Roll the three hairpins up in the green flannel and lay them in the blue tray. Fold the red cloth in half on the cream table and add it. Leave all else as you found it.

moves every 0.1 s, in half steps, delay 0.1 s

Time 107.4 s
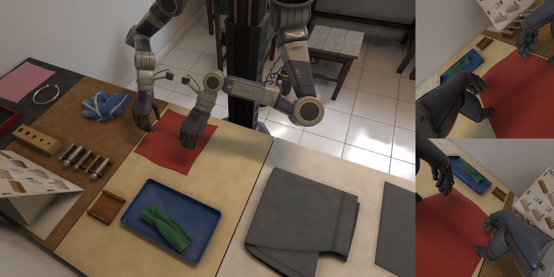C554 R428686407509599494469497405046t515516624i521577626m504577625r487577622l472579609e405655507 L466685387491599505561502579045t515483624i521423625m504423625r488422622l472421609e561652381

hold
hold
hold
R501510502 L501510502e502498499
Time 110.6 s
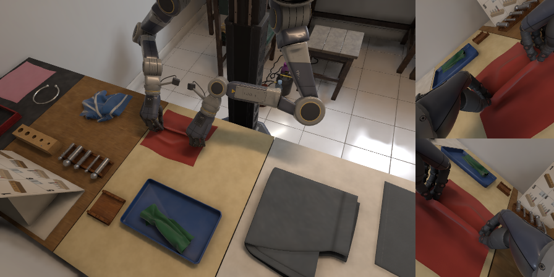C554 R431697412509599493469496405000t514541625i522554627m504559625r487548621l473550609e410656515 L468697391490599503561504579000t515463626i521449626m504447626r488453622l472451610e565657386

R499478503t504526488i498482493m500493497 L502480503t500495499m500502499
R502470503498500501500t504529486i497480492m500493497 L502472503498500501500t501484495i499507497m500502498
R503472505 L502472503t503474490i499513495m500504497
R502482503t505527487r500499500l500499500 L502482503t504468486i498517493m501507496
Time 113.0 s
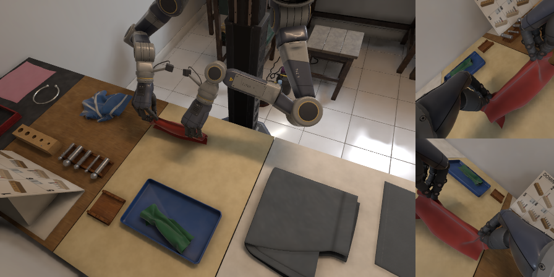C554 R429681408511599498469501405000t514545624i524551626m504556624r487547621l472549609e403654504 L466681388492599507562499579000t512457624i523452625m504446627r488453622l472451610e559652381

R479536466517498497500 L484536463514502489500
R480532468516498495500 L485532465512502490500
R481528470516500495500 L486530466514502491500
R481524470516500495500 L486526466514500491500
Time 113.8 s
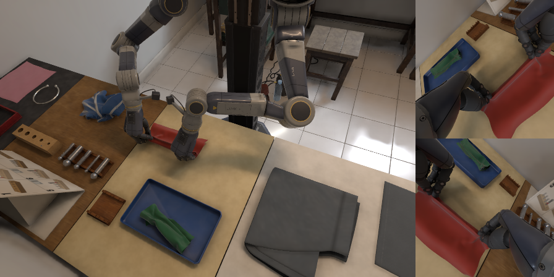C554 R421693394518596522473526407000t514545624i524552626m504556624r487547621l472549609e396649482 L459693374508596526562475574000t513457624i524452625m504446627r488453622l472451610e550648377

R486514478510500496500t504523489i495484493m501496498r500502501l499501500 L491516475510500494500t505476488i496512494m500509495r500498500l500498500
R489508486506500499500t502505497i497499499m500505500r500510502l498511502 L496510482t504494496i497499499m500497498r499488501l498490501
R493504493t500482501i496515501m500516501r499521502l499524501 L500504488502500499500t503517500i499481501m500487499r499478501l498478501
R497500495t500471501i496522500m500516501r500529501l501525500 L500502493t503527501i500473500m501483499r499475501l501473499
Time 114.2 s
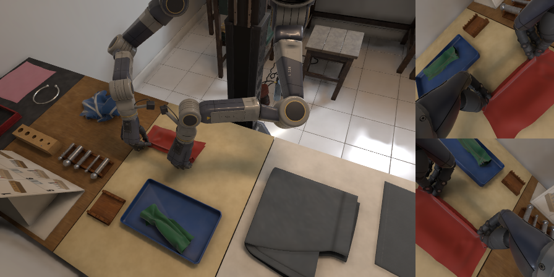C554 R419695391519594527473531409001t514543623i524556627m504562625r487558623l470561611e396647477 L457695371511594531561469573000t513459623i522446626m504441625r487441623l470440611e547647377

R497500495500500500500t501470501i498521499m500515501r501519499l501514499 L499502494t503528501i499475499m500483500r501486499
R499500494t500485500i498513499m500508500r501509498l502508498 L499502494t500514500i499487499m500489500r501491499l501491499
R499498494498500501500t500496500l501504499 L497500492498500501500t500504500l501497500
R497498492497500502500m500503500 L497498492495500503500
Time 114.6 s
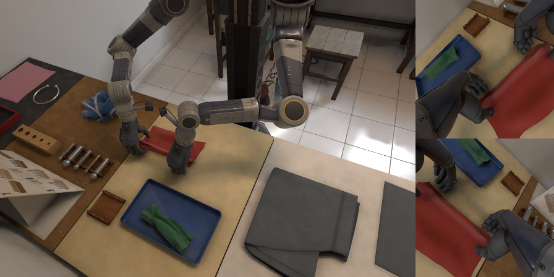C554 R418695389519595526473531409046t515516624i521577626m504576625r487577622l472578609e396647476 L456695369511595530561469573046t515484624i521423625m504424625r487424622l472421609e546646376

R496498490494500501500 L496496490493500504500t500499500i500501500m500498500
R495498492492500503500 L496498490493500504500t500499500m500499500
R495496492492502503500 L496496490494500506500
R496496490492502503500m500499500 L496496490494498506500
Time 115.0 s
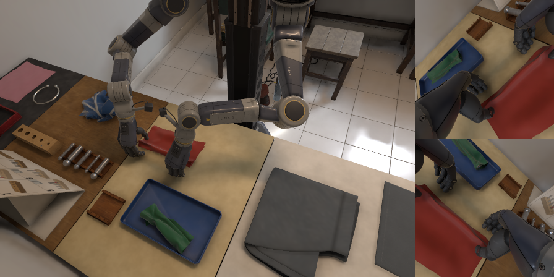C554 R417695387517596521472526407046t515516625i520577626m504577625r487578622l472579609e396647476 L455695366508596526562475574045t515483624i521423625m504423625r487423622l473420609e547646377

R497496492492500503500 L497496492493498504500
R499494494490500504500 L497494495492500505500
R500492500490502504500e499500513 L500490500493500507500
R503488505488502503500 L505488504491498508500
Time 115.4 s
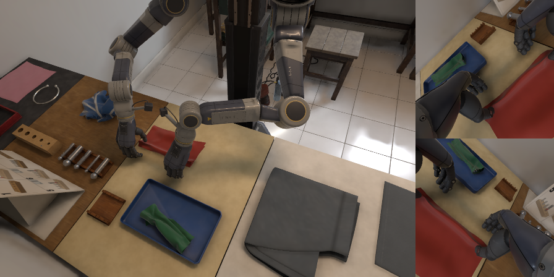C554 R416694385516598515471519406046t515516625i520577626m504577625r487578622l472579609e396648478 L454694365504598521562482576045t515483624i521423625m504423625r487423622l473420609e548647377

R504484507484502505500 L504486507488498510500e517502501
R507484507484502505500 L505484508488498510500
R505484508486502504500 L505484508489498509500
R505484508486500504500 L505486508488498507500
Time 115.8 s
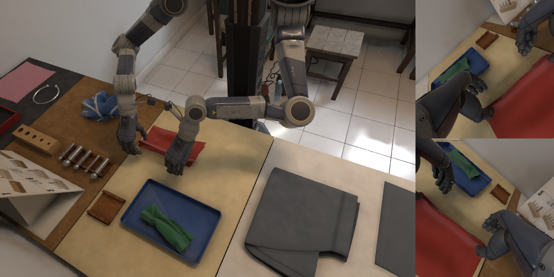C554 R417691386512599503469507405046t515516625i520577626m504577625r487578622l472579609e398651485 L455690366496599512562493578045t515483624i521423625m504423625r487423622l473420609e552648378

R507484507487500506500 L505486508488498507500
R506486506489502505500 L504486507489498509500
R503490505490502504500 L503490505493500507500
R502494503 L502494503
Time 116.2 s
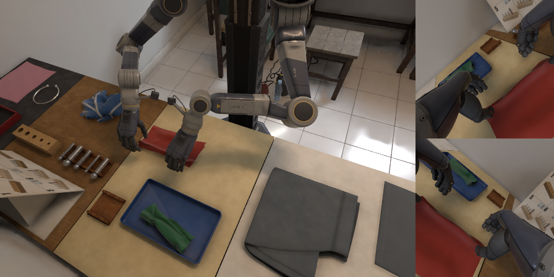C554 R417688387509599494468497405046t515516625i520577626m504577625r487578622l472579609e400653489 L455688367490599504561503579045t515483624i521423625m504423625r487423622l473420609e555650379

hold
hold
hold
hold
hold
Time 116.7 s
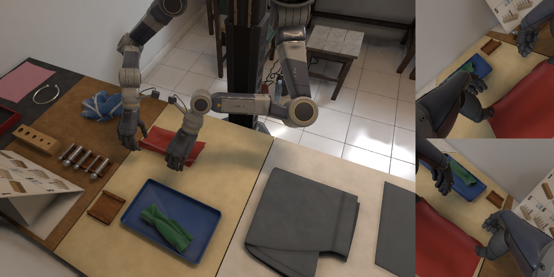C554 R417688387509599494468497405046t515516625i520577626m504577625r487578622l472579609e400653489 L455688367490599504561503579045t515483624i521423625m504423625r487423622l473420609e555650379

R503500501
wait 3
R505514504500496500500t500505500i501494500m500495500r500495500l500496500 L506514506500498500500t500495500i500504500m500505500r500506500l500504500
R504530507501494497500 L509530511500494500500
R504534507501494497500t500505500i500494500m500495500r500495500l500495500e504506510 L510536512500494500500i500504500m500505500r500506500l500504500
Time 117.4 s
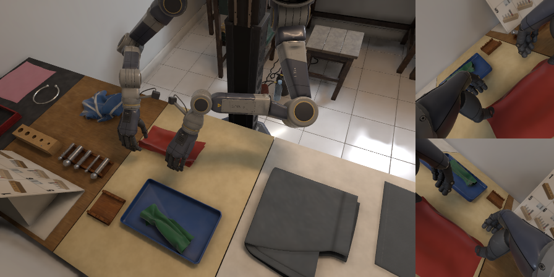C554 R418690387509599494470497405040t515519625i521574626m504574625r487575622l472577609e401654490 L456690367490599504560503580040t515481624i521426625m504425625r487426622l473423609e555652381

R503532505t500501500i500498500m500499500r500496500l500496500e503504508 L509536511502496499500t500496500i500503500m500504500l500504500
R502528503500498500500t500508499i500495499m500498500 L506530506t500500501i500500501m499500500l500504500
R504520502t500503500i500495500m500497500r500497500l500497500 L504522502500498500500t500495499i500502500m500501500r500503500l500505500
R502510503t500505500i500495500m500495500r500495500l500495500 L505510504t500498500i500502500m500503500r500504500l500502500
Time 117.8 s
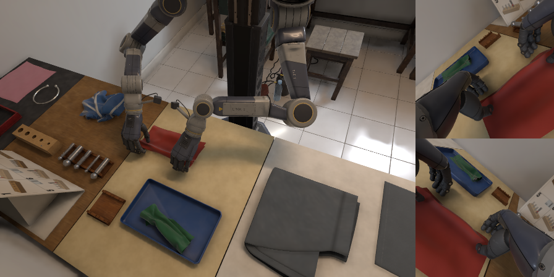C554 R418697388510599495473498404030t515525624i521568625m504570625r487570622l472572609e402656492 L457697369490599504558502581034t515478625i521428625m504429625r487430622l473428609e556655383

R501506506t500504500i500495500m500495500r500495500l500495500 L506508506t500495500i500505500m500505500r500506500l500505500e504500500
R501506506t500504500i500494500m500495500r500495500l500495500 L505508504m500505500r500506500l500505500
R501506506t500504500i500495500m500495500r500495500l500495500 L505508504498500501500t500497500i500504500m500505500r500506499l500505500
R503506508498500501500i500494500m500495500r500495500l500494500 L506508506t499497500i500505500m500505500r500506499l500506500
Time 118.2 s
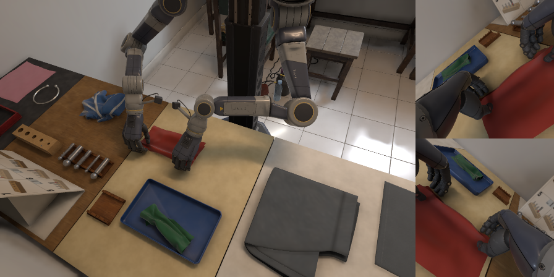C554 R418697389510599495473498404019t515529624i521561626m504564625r487564622l472566609e402656493 L458697370490599504558502582024t516473624i521433625m504434625r487437622l472434610e557655383

R503506508t499503500i500494500m500495500r500495500l500494500 L506508506498500501500t499497500i500505500m500505500r500506500l500506500
R503506508497500502500t499503500i500494500m500495500r500495500l501494500 L506506506497500502500t499498501i500505500m500505500l500506500
R504506510492502503500t499503500i500494499m500495500r500495500l501494500 L506506506493500504500t499498501i500505500m500505500r500505500l500506500
R504506510488502503500t499503500i500493499m500495500r500494500l500494500 L507508507488498507500t499498501i500505500m500505500r500506500l500506500
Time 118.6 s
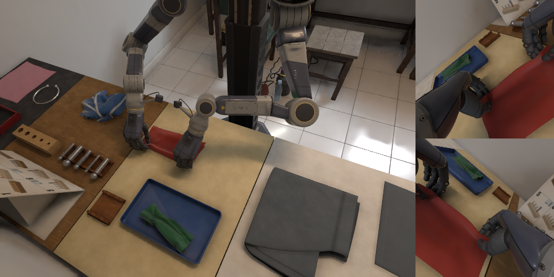C554 R419697390509599492473495404008t516534624i521555626m504558625r487557622l472558609e404657496 L458697371488599502558505581013t516468624i521439625m504440625r487444622l472441610e559657385

R502506511484502505500t499502501i500494499m500495500r500494500l500494500 L508508509486498509500t499496500i500505500m500506500r500506500l500506500
R502506511484502505500t499502501i500495499m500494500r500494500l500494500 L507508507485498510500t499496500i500506500m500506500r500506500l500506500
R503506508486502504500t499503500m500493499r500494500 L505508504485498510500t499497501i500506500m500506500l501505499
R503506505489502505500t499505500i499498499m500492499 L502508503490498506500t499497500i500507499m500506499
